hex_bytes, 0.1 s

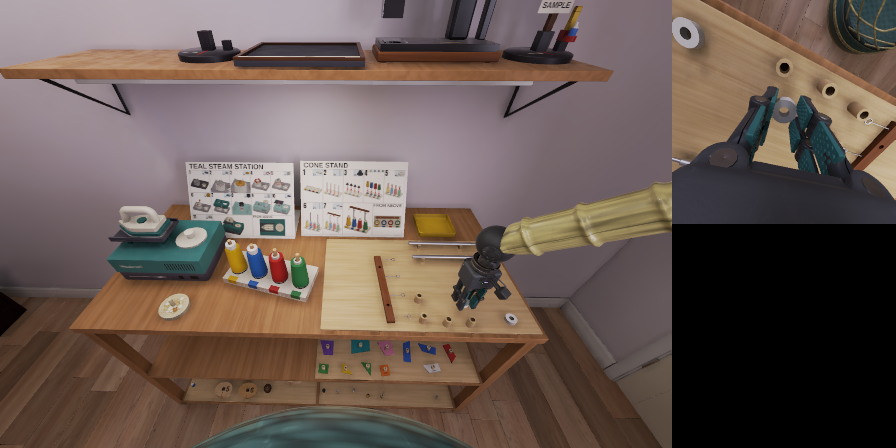R 379 669 427, 0 100 -1, -99 0 -12, 27. Base. Camera 743, 0 66 75, 100 0 0

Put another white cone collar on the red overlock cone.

7A68F27717FE80581ED8E800800800
